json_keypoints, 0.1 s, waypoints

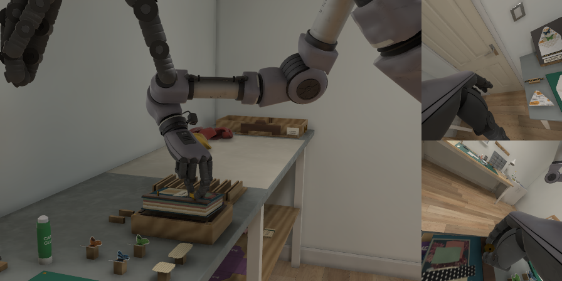R 337 -372 109, -1 2 -100, -48 88 2, 16, tips 15 29 124, 21 59 126, 5 61 125, -12 43 56, -28 40 51. L 527 210 394, 0 -1 -100, -100 0 0, 96, tips 15 12 123, 26 -105 124, 5 -106 125, -16 -106 122, -40 -102 103. Base. Camera 515 620 407, -20 -96 -18, -98 20 1
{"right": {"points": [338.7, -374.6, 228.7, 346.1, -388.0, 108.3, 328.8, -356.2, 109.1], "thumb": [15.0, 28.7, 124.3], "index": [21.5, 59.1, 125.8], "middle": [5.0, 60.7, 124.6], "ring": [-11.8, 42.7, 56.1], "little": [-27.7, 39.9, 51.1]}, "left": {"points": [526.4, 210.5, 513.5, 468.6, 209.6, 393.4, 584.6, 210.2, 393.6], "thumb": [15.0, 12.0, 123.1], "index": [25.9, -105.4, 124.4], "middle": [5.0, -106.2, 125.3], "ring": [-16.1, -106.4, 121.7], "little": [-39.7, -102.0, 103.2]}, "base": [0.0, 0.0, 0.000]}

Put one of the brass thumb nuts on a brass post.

{"right": {"points": [338.6, -373.8, 229.7, 342.7, -380.9, 109.5, 332.3, -361.8, 109.9], "thumb": [17.1, 46.7, 119.5], "index": [20.6, 49.9, 122.7], "middle": [5.0, 54.1, 122.2], "ring": [-11.6, 41.9, 55.8], "little": [-27.3, 39.3, 51.6]}, "left": {"points": [526.5, 210.5, 513.4, 468.7, 209.5, 393.4, 584.7, 210.1, 393.5]}, "base": [-0.2, -0.1, 0.000]}
